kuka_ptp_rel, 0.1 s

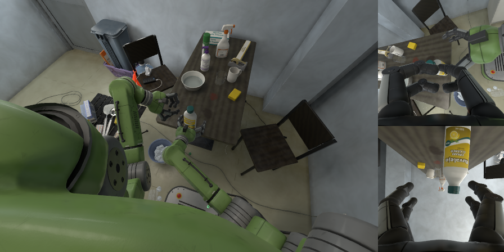R joints -64 -18 49 57 93 81 143, 472 128 212, 91 -4 -42, 1 100 -8, 108, tips 18 -62 147, 18 62 147, -18 62 147, -18 -62 147. L joints 29 -32 68 81 103 -140 39, 453 202 316, 34 -63 -70, -91 -4 -41, 0, tips 0 0 147, 18 -11 108, -18 -11 108, -18 11 109. Torso joints 798. Camera 94 22 886, 46 15 -88, 32 -95 0

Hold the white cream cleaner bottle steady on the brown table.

R: PTP_REL {A1 -0.75, A2 1.16, A3 -2.05, A4 -0.68, A5 -1.61, A6 -1.86, A7 3.87}
R: GRIP(108.1)
L: PTP_REL {A1 0.04, A2 0.24, A3 -1.07, A4 0.18, A5 1.34, A6 0.50, A7 -3.15}
